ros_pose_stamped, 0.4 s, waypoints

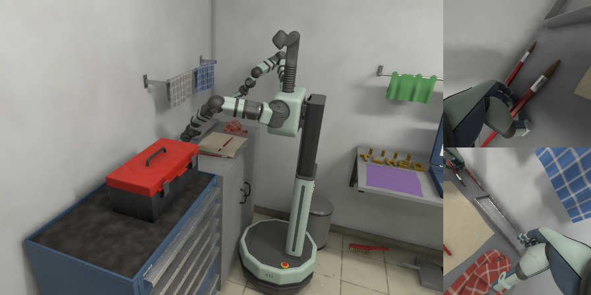R 427 -234 1091, 0 0 -100, 100 0 0, 81, tips 13 -10 103, 18 89 104, 3 90 105, -11 90 102. L 634 171 897, 0 0 -100, -99 15 0, 14, tips 14 -21 90, 14 -57 91, 5 -37 62, -9 -34 56. Base. Camera -168 1622 1734, 31 -84 -44, -94 -35 2
right_pose: {position: {x: 0.4272, y: -0.2344, z: 1.0906}, orientation: {x: -0.707, y: -0.707, z: 0.001, w: 0.000}}
right_gripper: {position: 0.0806}
right_thumb: {thumb_x: 0.0125, thumb_y: -0.0103, thumb_z: 0.1033}
right_index: {index_x: 0.0178, index_y: 0.0890, index_z: 0.1043}
right_middle: {middle_x: 0.0033, middle_y: 0.0896, middle_z: 0.1053}
right_ring: {ring_x: -0.0106, ring_y: 0.0899, ring_z: 0.1022}
left_pose: {position: {x: 0.6343, y: 0.1705, z: 0.8971}, orientation: {x: -0.653, y: 0.758, z: 0.000, w: 0.000}}
left_gripper: {position: 0.0136}
left_thumb: {thumb_x: 0.0139, thumb_y: -0.0208, thumb_z: 0.0903}
left_index: {index_x: 0.0144, index_y: -0.0570, index_z: 0.0908}
left_middle: {middle_x: 0.0053, middle_y: -0.0369, middle_z: 0.0620}
left_ring: {ring_x: -0.0085, ring_y: -0.0339, ring_z: 0.0555}
base: {forward: 0.0000, left: 0.0000, turn_left: 0.000}

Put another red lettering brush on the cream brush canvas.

right_pose: {position: {x: 0.4276, y: -0.2344, z: 1.0905}, orientation: {x: -0.707, y: -0.707, z: 0.001, w: 0.001}}
left_pose: {position: {x: 0.6336, y: 0.1703, z: 0.8951}, orientation: {x: -0.652, y: 0.758, z: 0.002, w: -0.001}}
left_gripper: {position: 0.0069}
left_thumb: {thumb_x: 0.0139, thumb_y: -0.0258, thumb_z: 0.0903}
left_index: {index_x: 0.0144, index_y: -0.0530, index_z: 0.0918}
left_middle: {middle_x: 0.0054, middle_y: -0.0369, middle_z: 0.0621}
left_ring: {ring_x: -0.0085, ring_y: -0.0334, ring_z: 0.0548}
base: {forward: -0.0001, left: 0.0001, turn_left: 0.000}
